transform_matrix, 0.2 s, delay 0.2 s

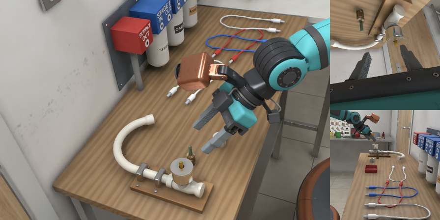R 433 415 151, 49 53 -69, -74 68 0, 65. Camera 104 885 755, 50 -55 -67, -80 -59 -11
matrix: -0.468 -0.737 0.488 0.433 -0.508 0.676 0.534 0.415 -0.723 0.003 -0.690 0.151; gripper: 0.065

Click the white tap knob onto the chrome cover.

matrix: -0.541 -0.629 0.559 0.435 -0.438 0.777 0.452 0.308 -0.719 0.000 -0.695 0.131
